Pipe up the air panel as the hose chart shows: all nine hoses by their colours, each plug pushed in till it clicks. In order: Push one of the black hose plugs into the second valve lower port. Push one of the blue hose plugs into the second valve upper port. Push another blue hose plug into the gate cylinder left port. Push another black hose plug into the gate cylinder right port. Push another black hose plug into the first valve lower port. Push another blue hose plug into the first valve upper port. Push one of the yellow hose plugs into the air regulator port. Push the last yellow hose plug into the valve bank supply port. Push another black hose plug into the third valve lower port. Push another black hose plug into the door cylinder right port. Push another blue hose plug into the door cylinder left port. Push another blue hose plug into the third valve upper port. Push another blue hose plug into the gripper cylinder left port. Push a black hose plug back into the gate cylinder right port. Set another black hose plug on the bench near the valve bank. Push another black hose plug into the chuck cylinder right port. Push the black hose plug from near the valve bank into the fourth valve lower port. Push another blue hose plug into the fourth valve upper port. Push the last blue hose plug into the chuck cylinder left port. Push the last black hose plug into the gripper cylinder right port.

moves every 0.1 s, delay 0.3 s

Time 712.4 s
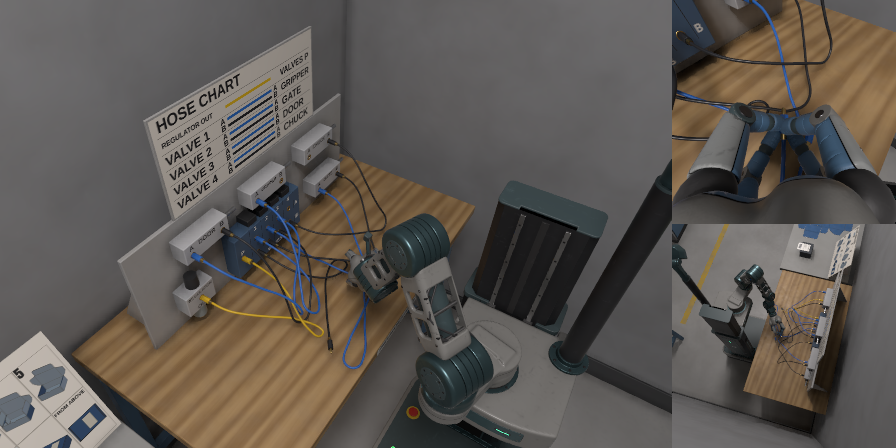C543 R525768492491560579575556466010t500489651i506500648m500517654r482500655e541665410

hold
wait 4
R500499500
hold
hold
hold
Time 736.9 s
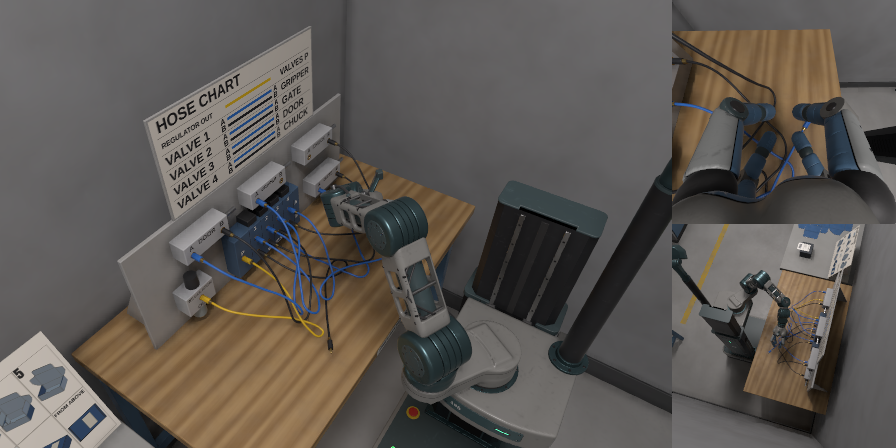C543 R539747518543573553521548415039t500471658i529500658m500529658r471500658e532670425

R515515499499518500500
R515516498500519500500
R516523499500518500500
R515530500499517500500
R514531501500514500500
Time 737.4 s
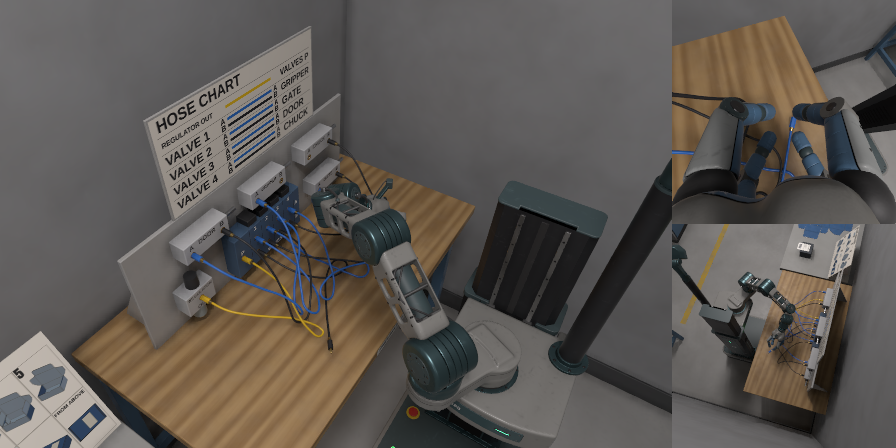C543 R548756516558574534490548413039t500471658i529500658m500529658r471500658e527685435

R510528502500510500500
R506517500500505500500
R503506501500502499500
hold
R500500500500500500500
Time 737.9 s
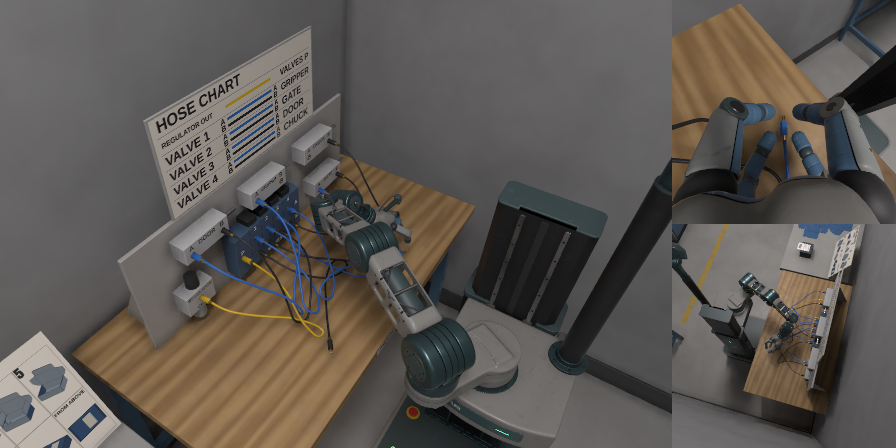C543 R553769516563575522474547416039t500471658i529500658m500529658r471500658e525702444

hold
hold
R500507500502498495500
R500514500503497491500
R499519500504496489500
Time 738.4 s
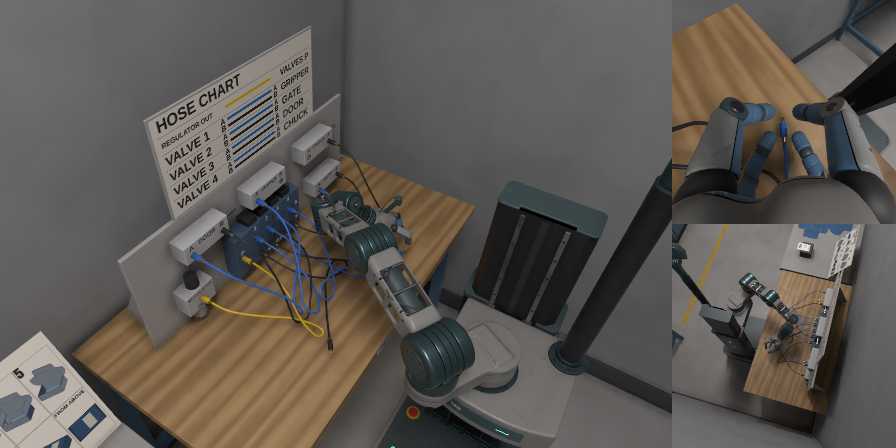C543 R554769517564574522474548416039t500471658i529500658m500529658r471500658e525703444

R500521500504496490500
R501518500503498493500
R501513500
R500509500
R500506500
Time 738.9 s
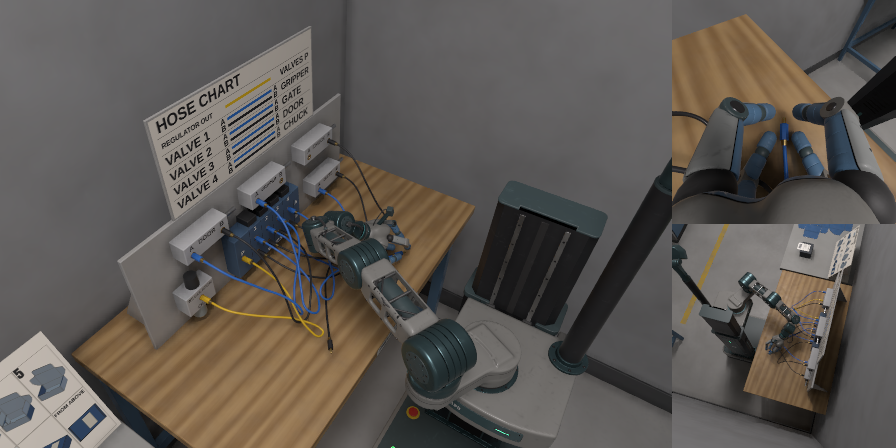C543 R554777517573562530486556418039t500471658i529500658m500529658r471500658e521716442

R500506500
Rm500503501r497500501
Rm500505502
Rt500507500i494500500m500498502r502500502
R500505499i489500500m500493502r507500502
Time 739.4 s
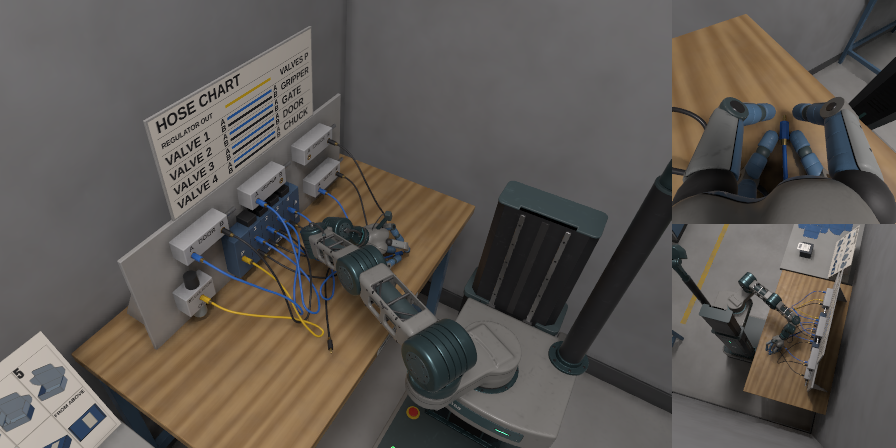C543 R554779517573561530486556419034t500471658i529500658m500525656r475500656e520719442

R501506499t500511499i488500500m500492501r509500501
Rt500507500i494500500m500503501r496500501
R502505500t500504500m500501500r498500500
Rt500505498i491500496m500489496r511500496
R501505500t500511493i482500490m500480491r520500491
Rt500515490i476500485m500473485r528500485
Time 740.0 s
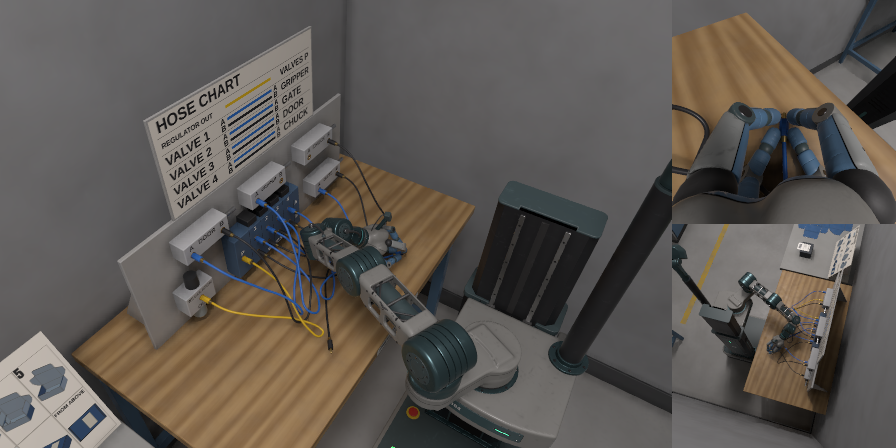C543 R554780517573561530486556419018t500483658i518500658m500520657r480500657e520720442

Rt500511494i483500490m500474486r526500486
R502501500t500509495i485500490m500473485r527500485
R502497500t500511494i482500489m500471483r530500483
R501488500i483500489r529500483
R500479499t500510494i484500489m500472483r528500483
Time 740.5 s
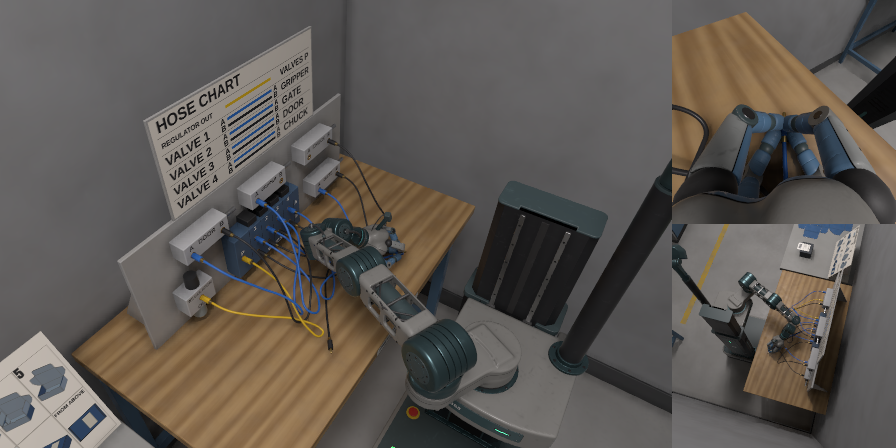C543 R554780517573561530487556418010t500489654i508500653m500518657r482500657e520720442

R500477499t500509495i485500490m500473484r527500484
R500480500t500508495i486500491m500474485r526500485
R500488501500500500500i487500492m500475486
R500496500t500508496r525500486
hold
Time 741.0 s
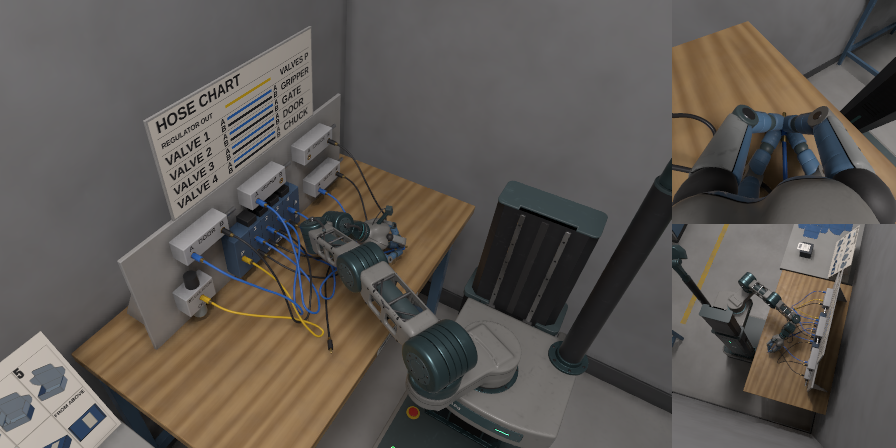C543 R554771517573561530487556418010t500489654i507500653m500518657r482500658e521714442

hold
R493500502500498501500i488500492m500476486r524500486
R485499504499496502500t500507496i488500493m500476487r524500487
R475498505498494503500i489500493m500477487r523500487
R469498507498493503500m500477488r523500488
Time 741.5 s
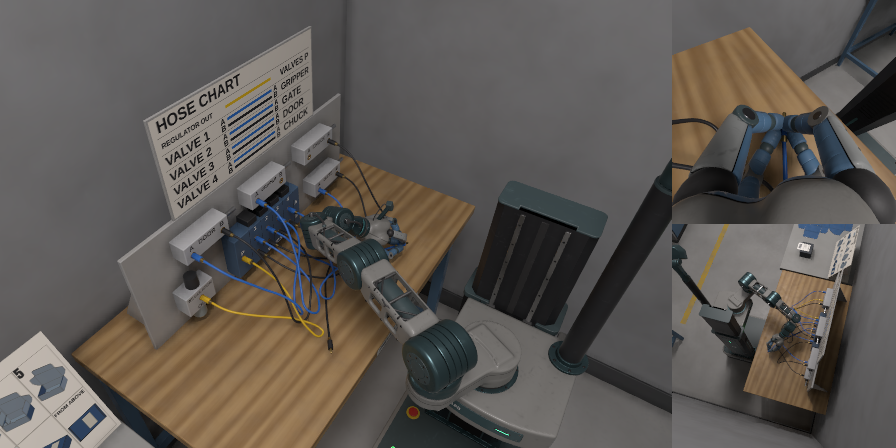C543 R553770517572562531487556418010t500489654i508500653m500518658r482500658e521713441

R469501507498492504500t500506497i490500494m500478488r522500488
R474504507498493504500
R482507505498495504500
R488512504498496504500
R491513502498496504500m500479489
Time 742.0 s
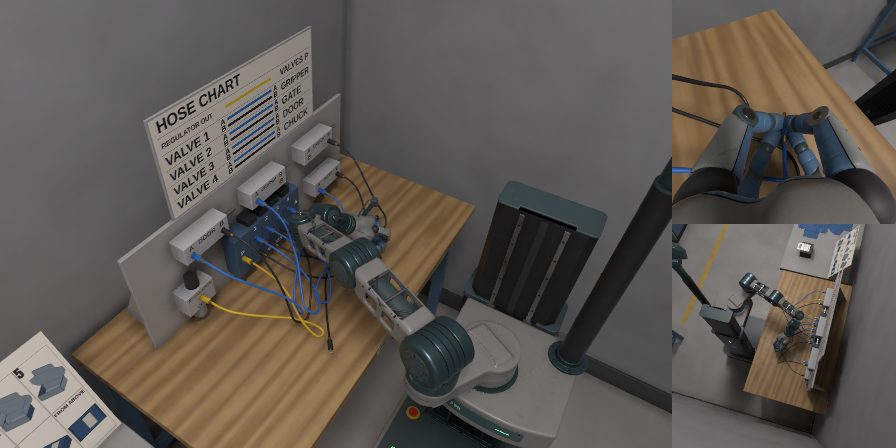C543 R537771521564568537495552415010t500489654i508500653m500518658r481500658e516712441

R492512502498497503500t500505497i491500494r521500489
R495508502499498502500t500500498i498500497m500486492r514500492
R498505501t500490502i510500502m500499497r501500497
R499501500500499501500t500484503i519500504m500509499r491500499
Rt500486503i518500504m500510500r490500500
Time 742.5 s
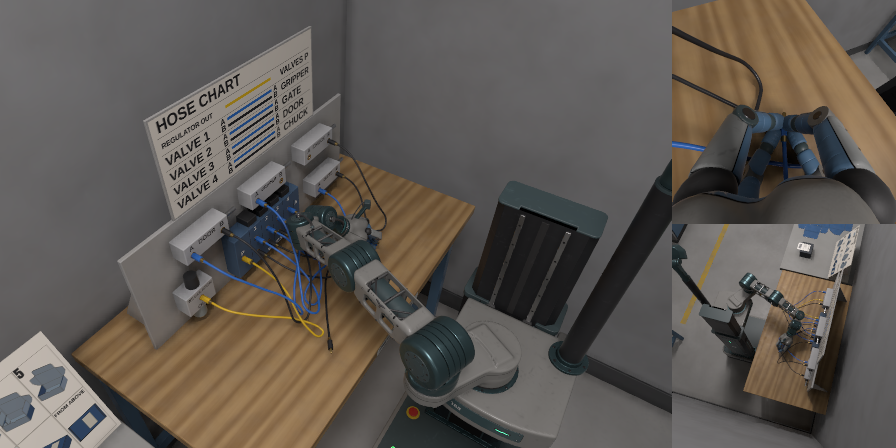C543 R533777522558572538497549413012t500488654i509500653m500519658r481500658e516714441

R500499500m500510501r491500501
R500497499t500497501m500504501r495500501
R499490499500500501500r499500500
R499484499499501501500m500499500
R498482498498501502500
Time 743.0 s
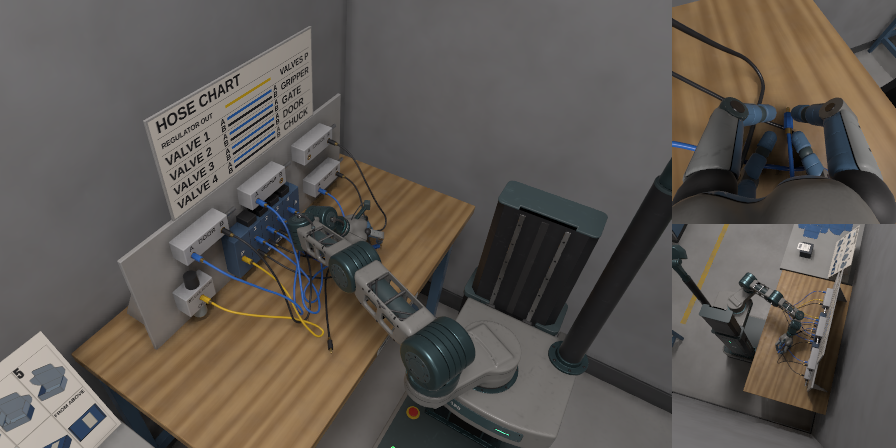C543 R533776522557572539497549413038t500472657i528500657m500529658r471500658e516714440

R497485498498501503500
R498491498
R500496500499500501500
hold
hold
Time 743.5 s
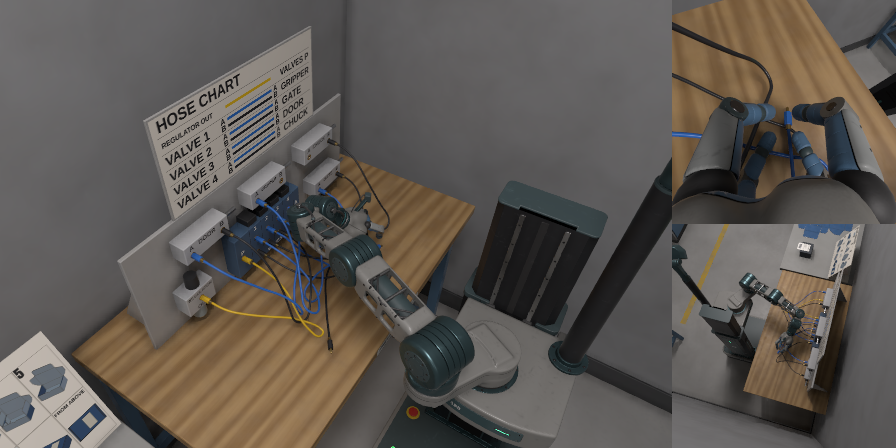C543 R532769521555575536494547412038t500472658i528500657m500529658r471500657e517709440

hold
R499507496501499498500
R498513493502498497500
R497516492503498497500
R498516494503498497500
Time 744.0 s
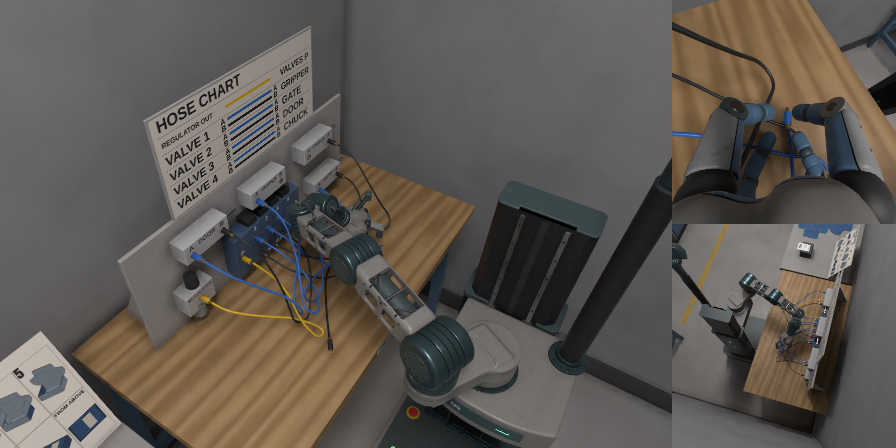C543 R532771520556574537496547412038t500472658i528500657m500529658r471500657e517709440

R499515497
R499512499501499499500t500507500i495500501m500494500r506500500
R500507500t500504499i498500499m500496499r503500499
R500504500t500511495i485500494m500484493r516500494
Rt500505500i495500500m500495500r504500500
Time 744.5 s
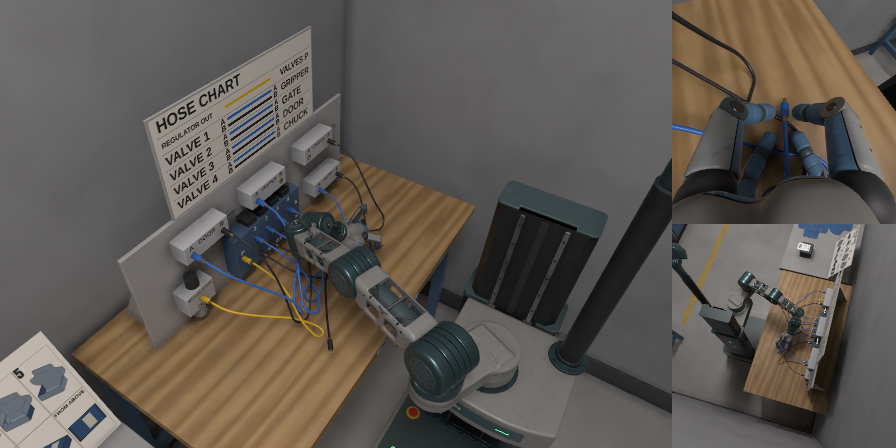C543 R531778519557571541500550413032t500475658i526500657m500526658r474500657e516715436

Rt500502501i499500501
Rt500500502i501500503m500502503r499500503
Rt500503500i498500501m500498501r502500501
Rt500504501m500496501r503500501
Rt500503500i496500500m500496500r504500500
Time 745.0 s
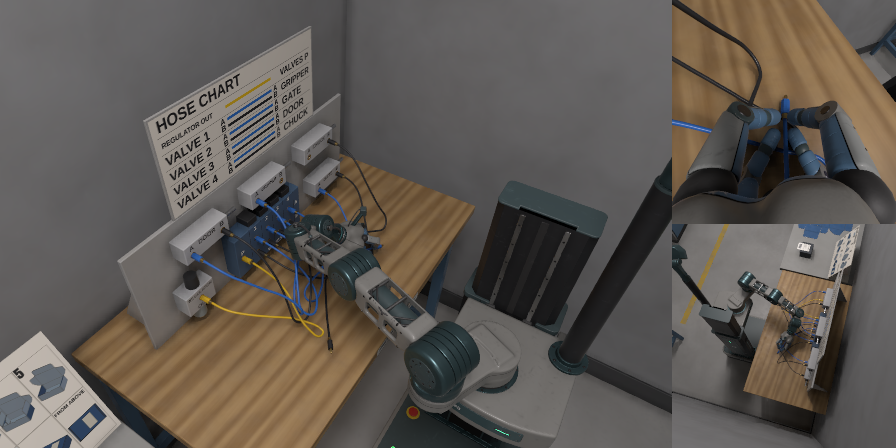C543 R531778519557571541500550414020t500480657i521500657m500520657r479500657e516716436

Rt500505497i492500496m500492496r508500496
Rt500501500i498500500m500498500r502500500
Rt500505498i494500497m500492496r507500497
Rt500508496i489500494m500485492r514500493
Rt500511494i485500491m500481489r518500490
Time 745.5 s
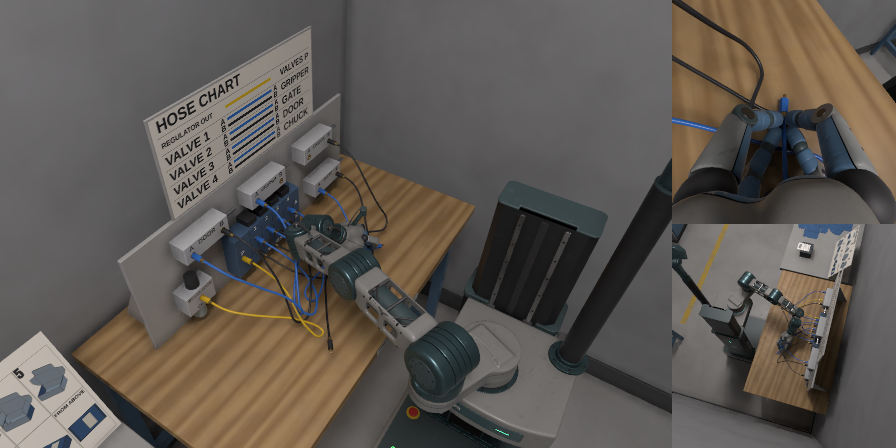C543 R531778519557571541500550414010t500486656i514500655m500515657r484500656e516716436

Rt500495502i504500503m500502501r499500501
Rm500503502r498500502
R500496500t500495503m500503502r498500502
R500491500500501500500m500501501r499500501
R500486500
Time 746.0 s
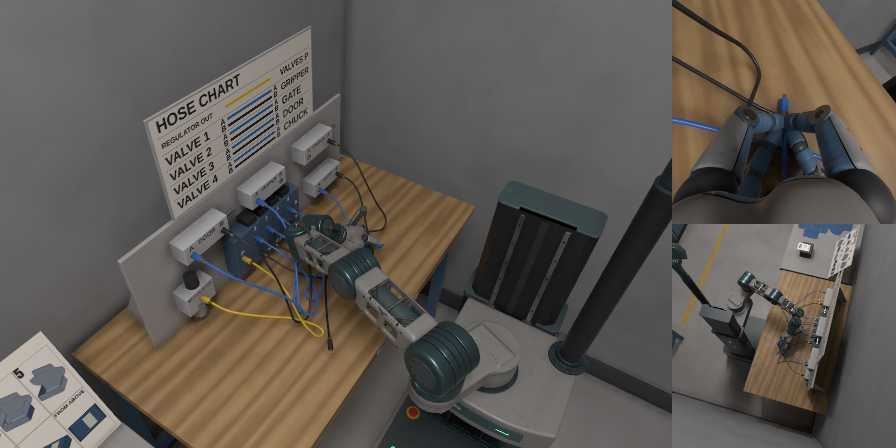C543 R531778519557571541500550413012t500485657i514500656m500516658r484500658e516716436

R499484499500502500500r501500500
R495487498499504500500m500499499r501500499
R491493497498506501500
R490499497498506502500r501500499
R492503497498505503500m500499499
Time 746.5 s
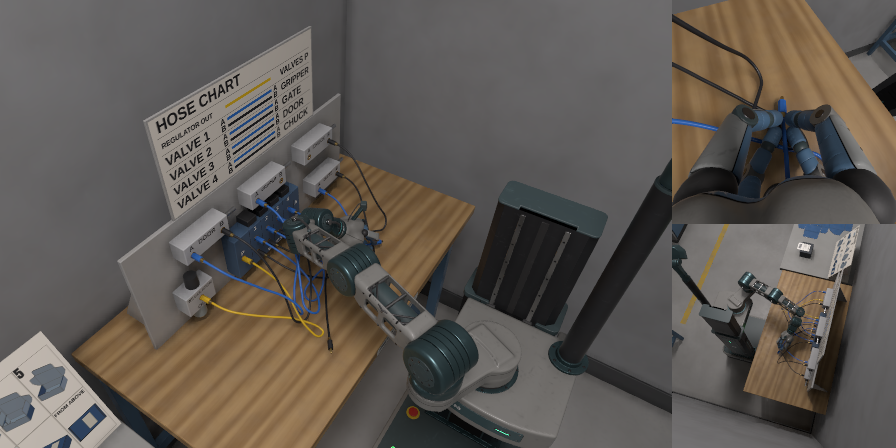C543 R530772518559571539497550413013t500484658i515500657m500517658r483500658e514712438

R496507498499503503500
R499511500499502503500m500498500r502500500
R500511500498500503500
R500509500
R500506500499500501500m500498499r502500499
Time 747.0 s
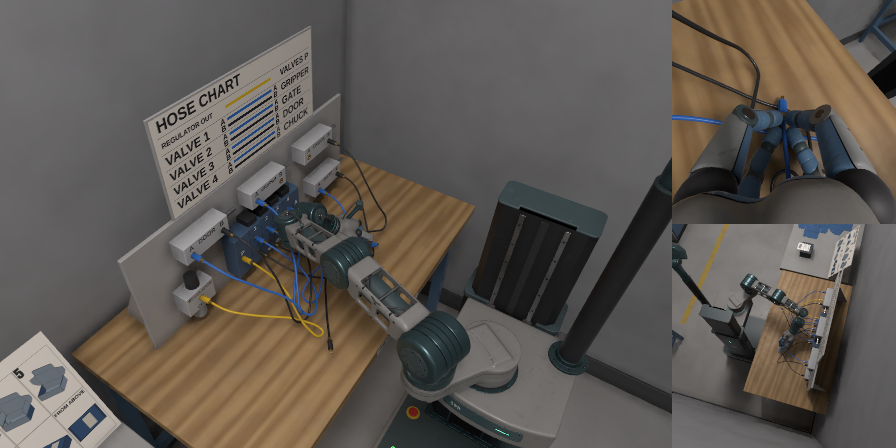C543 R526775517557575532488547412013t500484658i515500657m500516658r484500658e512712441

R500502500
hold
hold
Rr502500499
Rm500498499
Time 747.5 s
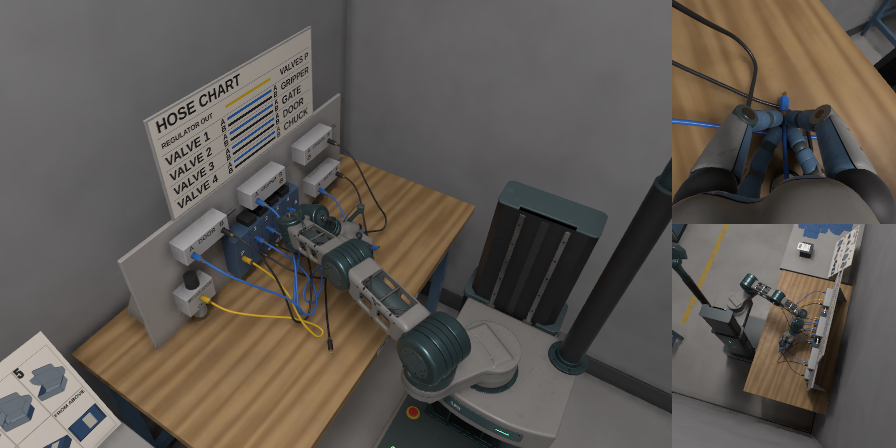C543 R526777517556577531487545412012t500484658i515500657m500516658r484500658e512713441

hold
Rt500494500i506500501m500504499r496500499
Rt500493500i508500501m500507499r493500499
Rt500494500i507500500m500508499r492500499
Rm500505500r495500500
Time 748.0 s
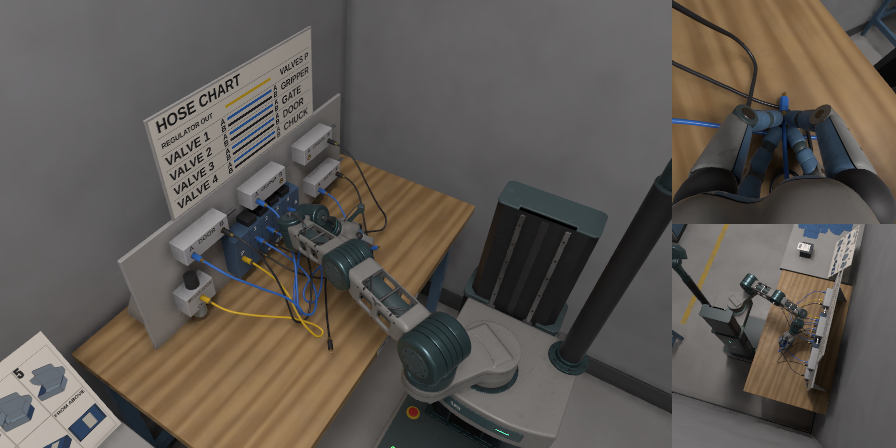C543 R526777517556577531487545412017t500481658i518500658m500517657r483500657e512713441

hold
Rm500500501r499500501
hold
hold
hold
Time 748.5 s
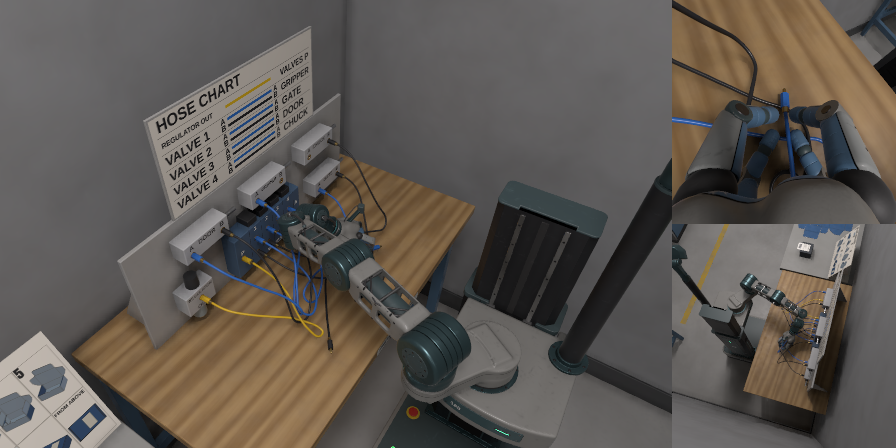C543 R526777517556577531487545412027t500477658i523500657m500523657r477500657e512713441

R502500501
R505500503500500501500
R508501505
R509501505499501501500
R508502505499501501500
R508503505499501502500
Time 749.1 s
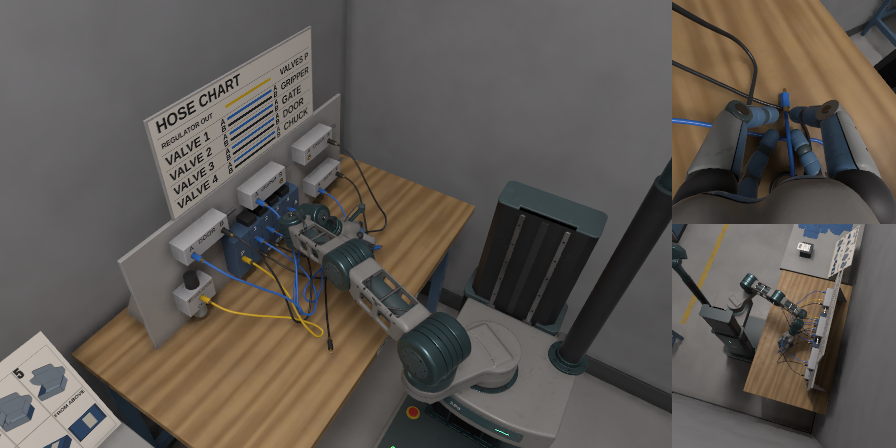C543 R528777518556577531487545412027t500477658i523500657m500523658r477500657e514713442

R507504503
R505504502
R503503501
hold
hold
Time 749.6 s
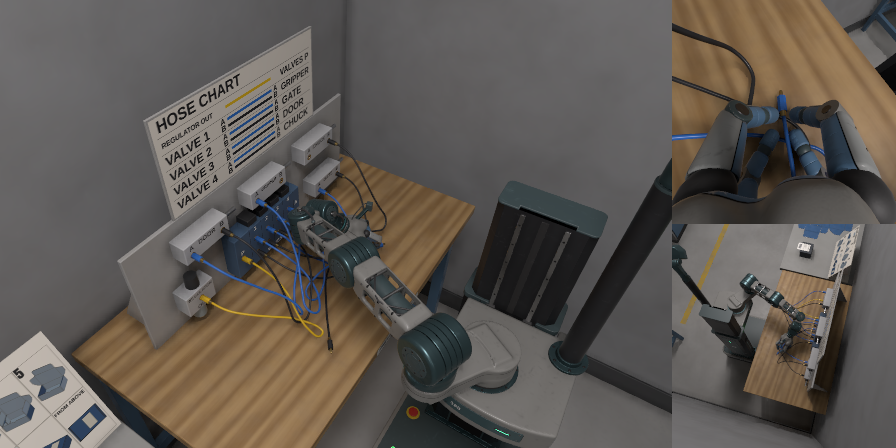C543 R532779520554579529485544411027t500477658i523500657m500523658r477500657e516714444

hold
hold
R502497500499499501500
R503493500498497502500t500494500i506500500m500505500r494500501
R507491503498496504500r493500501
R511492506497495506500r493500501
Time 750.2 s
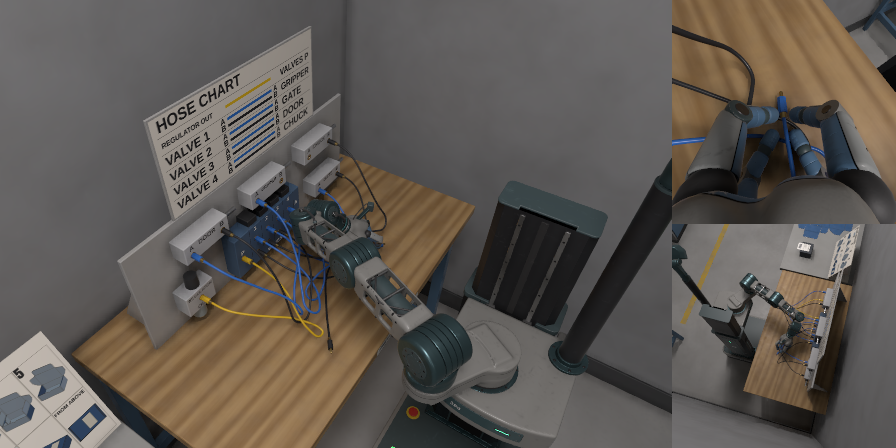C543 R532779520554579530485544411027t500477658i523500657m500523658r477500657e517714443

R517495511495495507500i502500500r498500500
R520498514495496508500
R519502514496497507500
R516505511497498505500
R510509506
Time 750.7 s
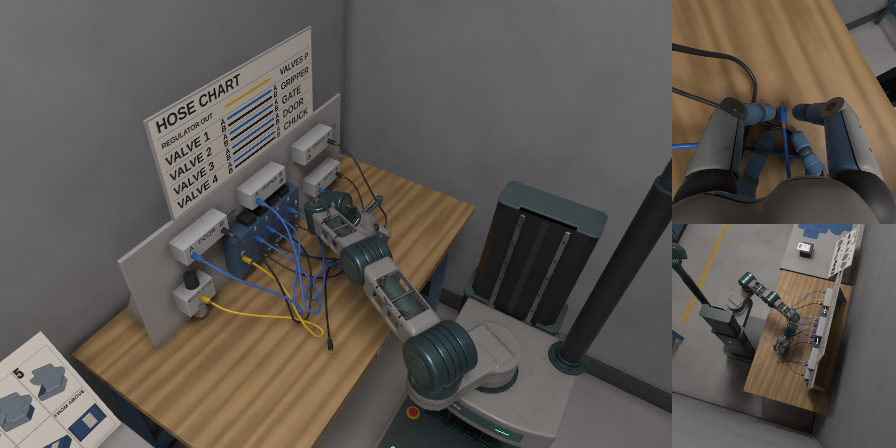C543 R538775524544585528488537408037t500471658i529500658m500528658r470500658e526711444

R504510503e503521504
R499507499
R496504497
R494501495
R491501493m500501500
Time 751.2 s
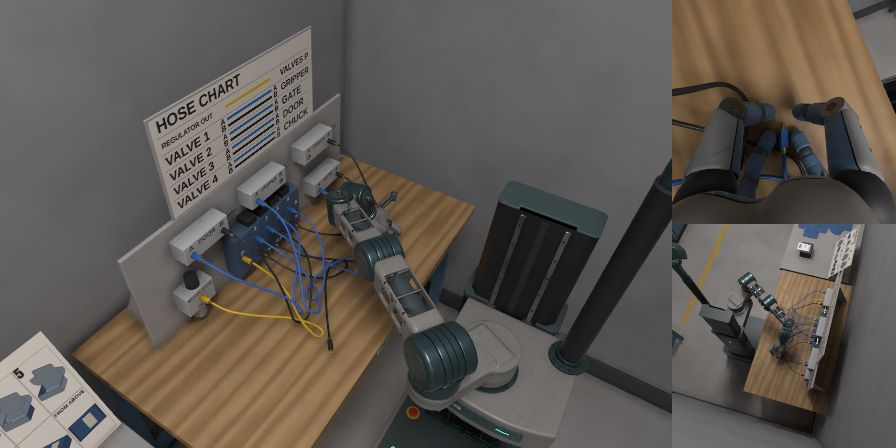C543 R543779527538589526488532406038t500471658i529500658m500528658r471500658e530717446

R489501492r499500500
R489501492501500499500
R490501494502500497500
R492501495503500494500m500502500
R495501497506500491500
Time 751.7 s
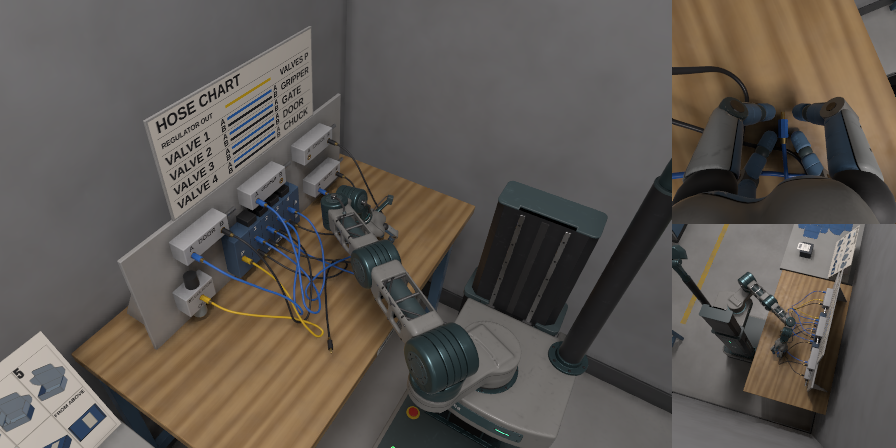C543 R539780524538589526488533406037t500471658i529500658m500527657r473500657e528717444

R498501498508500489500m500503501r497500501
R499502499506500490500
R500503500504500493500
R501504500m500503501
Rr496500501
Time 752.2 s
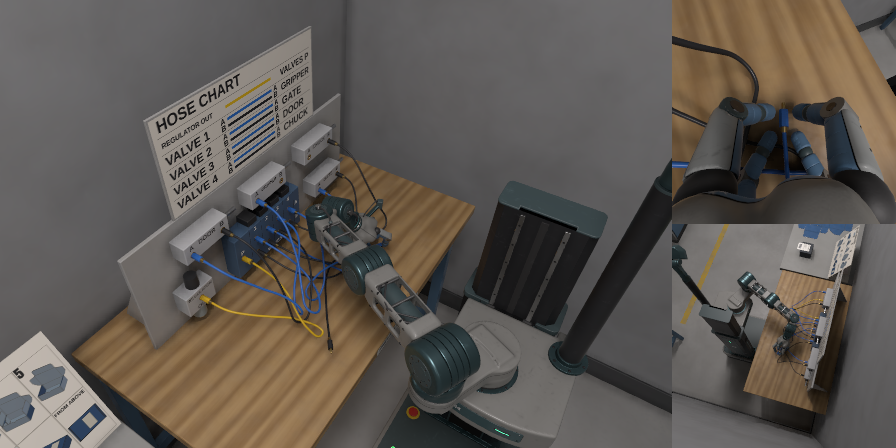C543 R536779523549580535493543410037t500471658i529500658m500527657r473500657e522719441

Rm500504502
hold
Rm500505502r495500502
hold
Rt500507500i494500500m500498502r502500502
R501505500t500504499i496500499m500499500r501500500
R502507500t500509496i486500494m500488495r512500495
R502507500t500516492i475500487m500476488r524500488
R502505500t500522488i467500480m500468481r532500481
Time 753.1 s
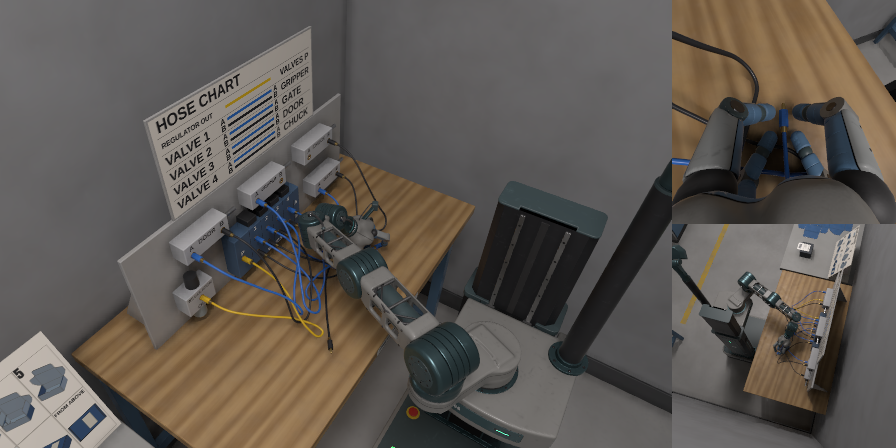C543 R536779523553577537495546411030t500476658i525500657m500524657r475500657e521719440

Ri475500484
R501500500t500508496i487500493m500481489r519500489
R500496500500499499500t500504499i492500496m500486493r513500493
R500490500500498499500t500501500i497500499m500492496r508500496
R499484499500498499500t500498502i501500502m500496499r504500499
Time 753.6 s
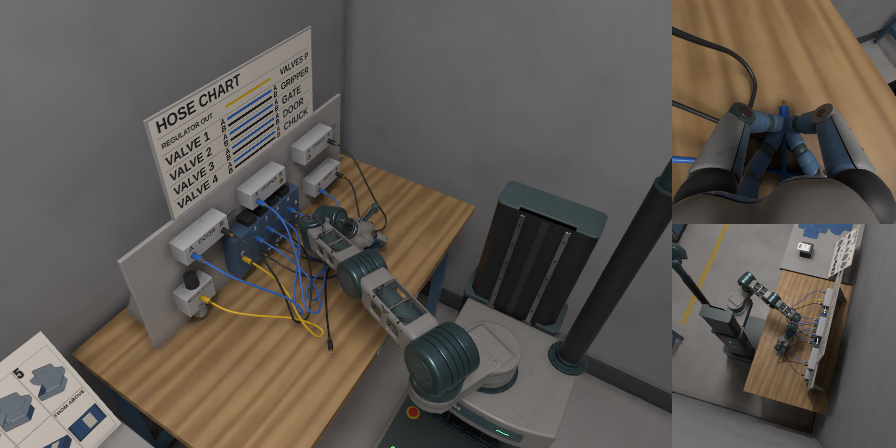C543 R537781523553577536495546411004t500489651i507500649m500512652r487500652e521720440

R497481497500499499500t500495503i506500504m500501501r498500501
R490484493i506500504m500501501r499500501
R484490488500500499500t500498501
R479495486i502500501
R481499486m500498499
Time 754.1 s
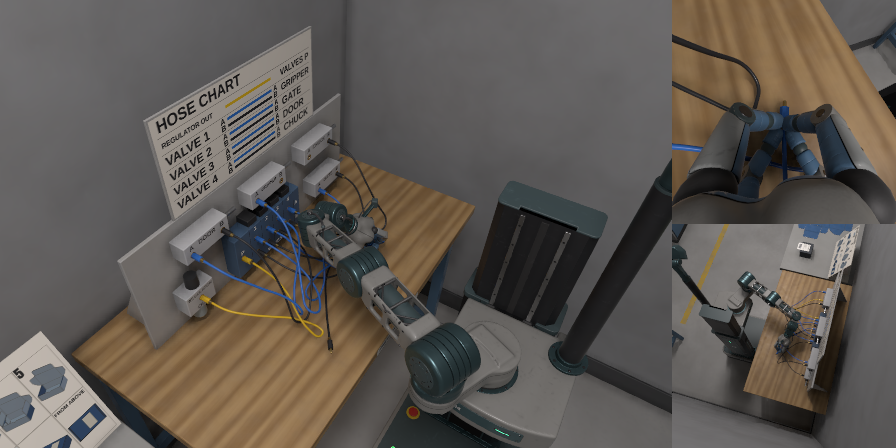C543 R535774522553576538498546411012t500485654i511500652m500516654r484500654e520716438

R493501495498500502500
R505503504496500505500
R511506508496501507500
R509509507496500507500
R505511503496500506500
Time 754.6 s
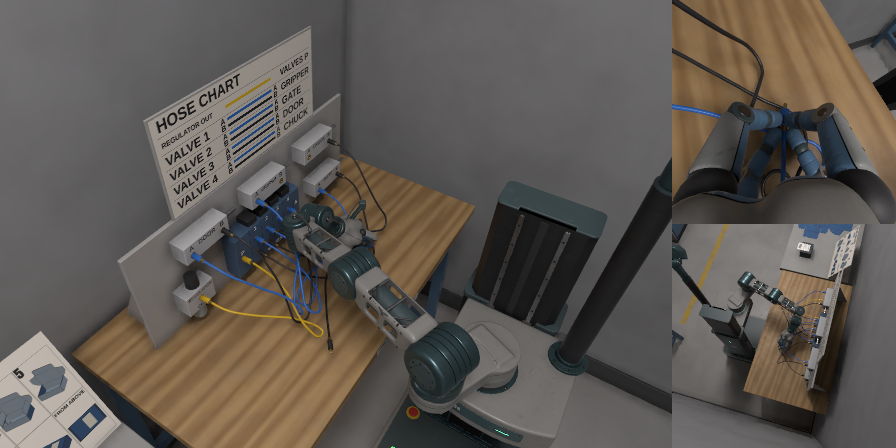C543 R528773517552577537498544410014t500484655i514500654m500516655r483500655e518714437

R503511501496500505500
R502508501497500503500
R501504501499500502500
hold
hold
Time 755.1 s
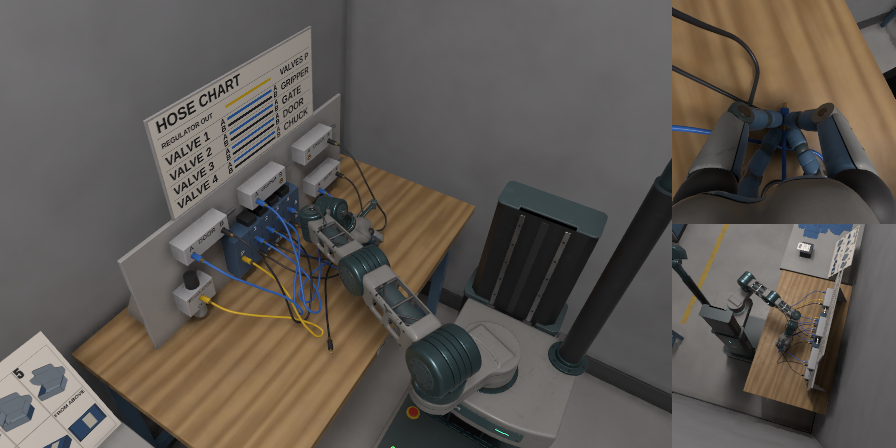C543 R531778519543585530493536407014t500484655i514500654m500516655r483500655e522716439

hold
hold
hold
hold
hold
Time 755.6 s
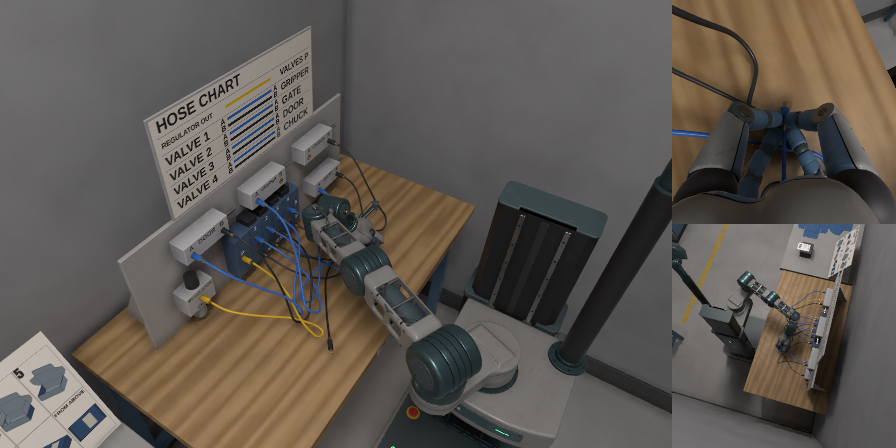C543 R532779519543585530492536407014t500484655i514500654m500516655r483500655e523717439

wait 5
Rt500499501i501500501m500499500r501500500
Rt500496502i506500502m500504501r496500501
Rt500492502i510500503m500508502r493500502
Ri510500502m500508502r492500502
Ri506500502
Ri503500501r497500501
hold
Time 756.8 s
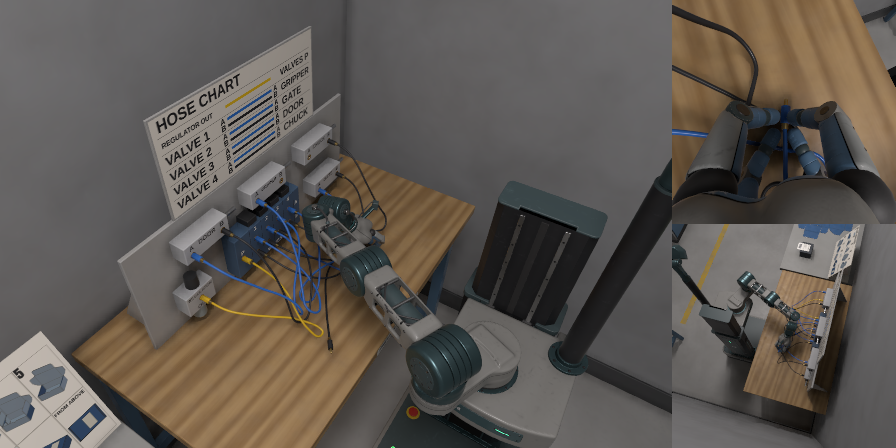C543 R532779519543585530492536407027t500477657i522500657m500522657r478500656e523717439

hold
hold
hold
hold
R499502499502501498500
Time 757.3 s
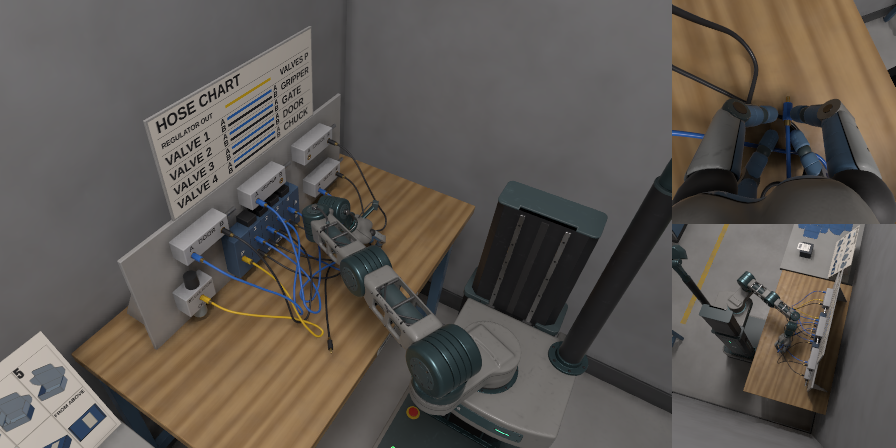C543 R532779519543585530492536407030t500475657i525500658m500525657r475500657e523717439

R499503498503503496500t500504500i495500500m500496500r505500500
R500503498503502496500
R501502499502501497500t500504500i495500500m500496500
R501502499t500504500i496500500m500496500r504500500
R500502500501500499500t500502499i495500498m500497498r504500498
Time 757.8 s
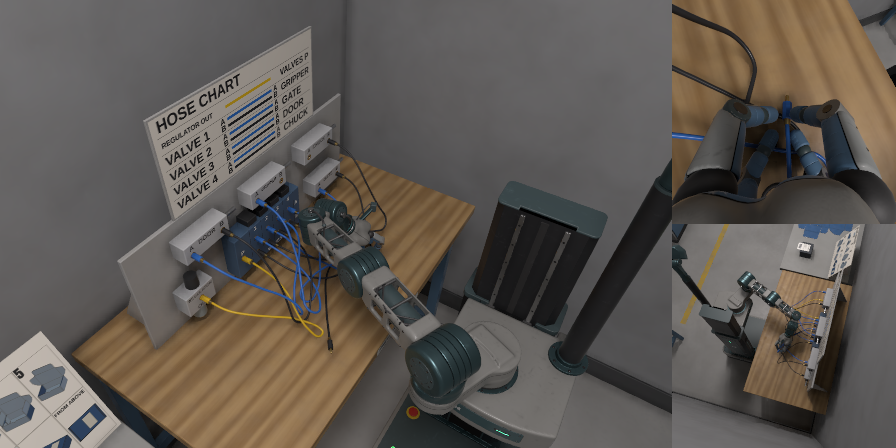C543 R531780519547583531492540409025t500478657i522500658m500522657r478500657e521718439

R500501500t500509496i485500493m500486494r515500493
Rt500515492i475500486m500477487r524500486
Rt500515492i477500486m500477487r523500486e498508502
Rt500507497i486500492m500486492r515500492
Rt500502499i491500495m500490495r511500495e498506502
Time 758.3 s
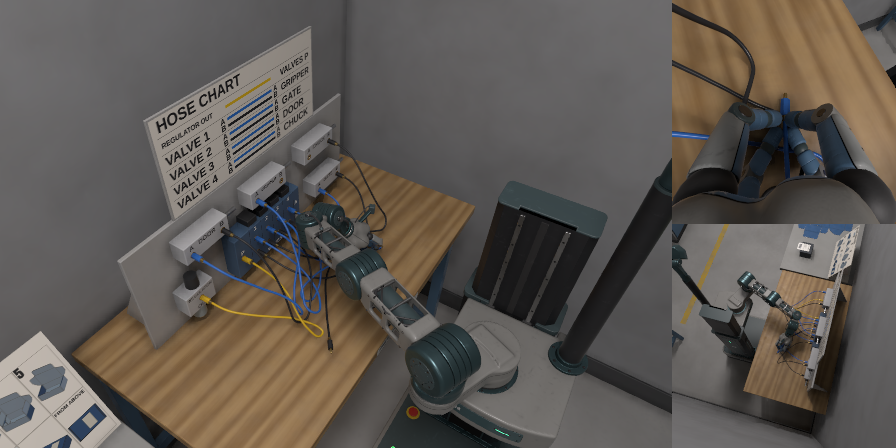C543 R532780518548581533492541409006t500488654i511500654m500513654r488500654e520718438

Rt500493504i504500502m500504502r496500502
Rt500499500i494500497m500494497r506500497
Rt500504498i488500494m500487494r512500494
R500498499501500498500t500504498i491500496m500490495r509500495
R500494499502500497500t500500501i496500498m500495498r505500498
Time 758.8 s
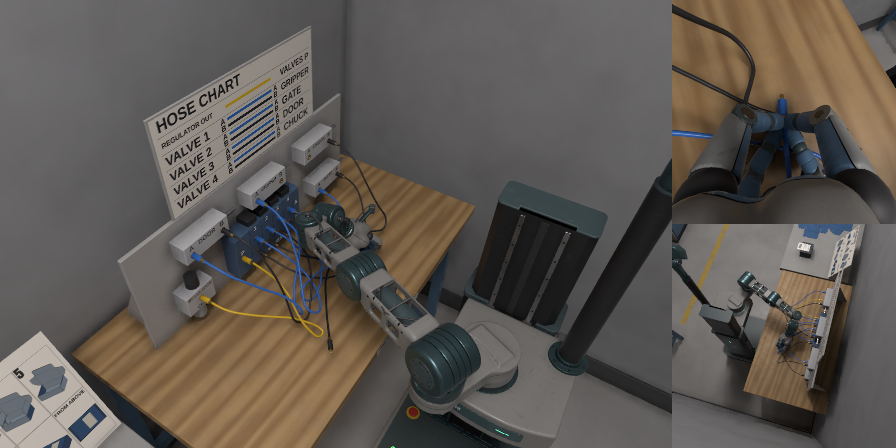C543 R532780519548581533492541409009t500486655i511500654m500515655r487500655e520720439

R499489499504500494500t500496504i506500503m500506503r494500503
R500484499506500492500t500496502i501500501m500500501r500500501
R500480499507500490500t500497502i505500503m500501502r498500502
R501478500507500489500t500502499i497500499m500496499r504500499
R501484500505500491500t500498501i502500501m500501501r499500501
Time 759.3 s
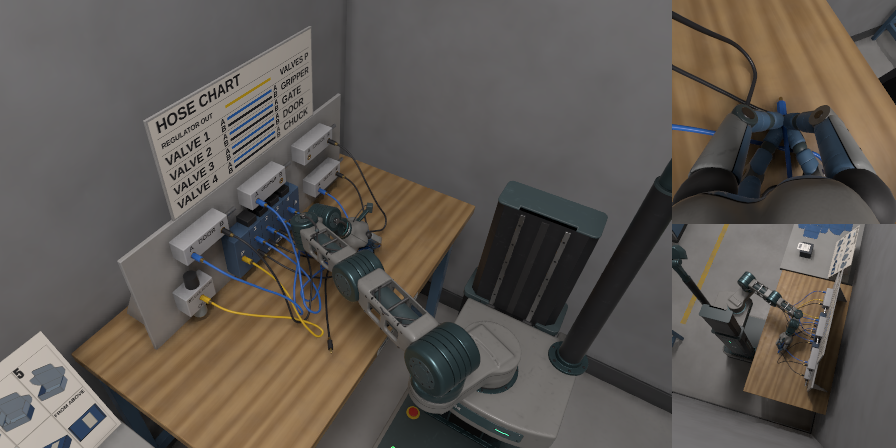C543 R532776518555575537496547412011t500485657i513500656m500516656r485500656e517718437

R501492500503500495500t500500501i502500501m500501501
R501497500t500499501
hold
hold
hold
